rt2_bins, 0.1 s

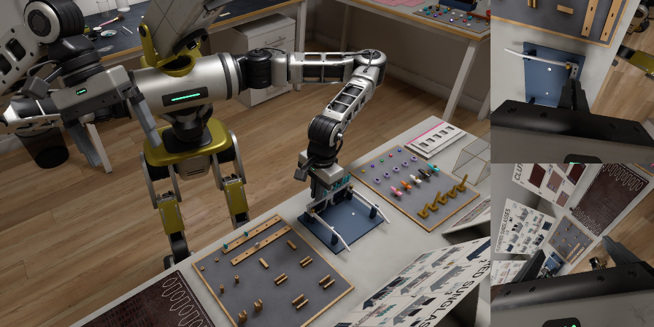R 429 -153 433, 40 19 -90, -36 -87 -34, 110. L 358 264 93, 0 0 -100, -96 -27 0, 4. Base. Camera 935 -95 799, -72 21 -66, 32 94 -5

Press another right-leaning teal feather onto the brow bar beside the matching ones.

0 128 128 128 128 128 128 0 128 128 131 129 128 128 210 128 128 128
